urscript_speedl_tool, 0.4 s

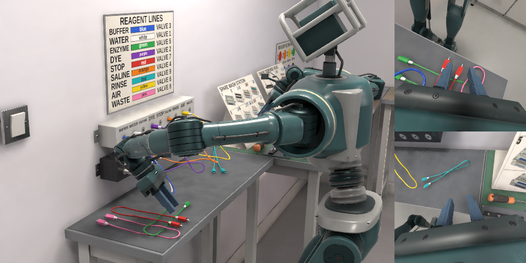R 260 477 1987, -57 82 7, 12 0 99, 30. L -66 601 1373, 62 77 -12, -19 1 -98, 35. Base. Camera 1516, 0 26 96, 100 -1 0

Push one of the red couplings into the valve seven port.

speedl(in_tool([0.000, 0.000, 0.000, 0.00, 0.00, 0.00]), a=5) # right
rq_move(186) # right
speedl(in_tool([-0.053, 0.006, 0.074, -0.06, 0.01, 0.04]), a=5) # left
rq_move(175) # left
set_base([0.000, 0.000, 0.000])
